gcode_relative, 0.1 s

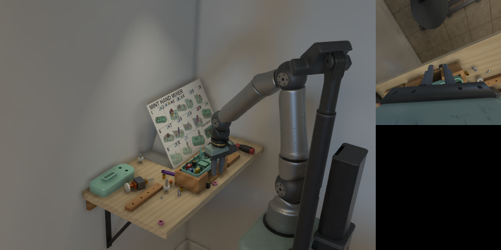R 367 -62 101, 0 0 -100, 34 94 0, 25. Base. Camera -376 1331 1080, 48 -75 -44, -83 -55 4

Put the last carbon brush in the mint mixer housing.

G91 G1 X8.2 Y-2.2 Z-12.9 A0.5 B-0.2 C3.5 S24.8
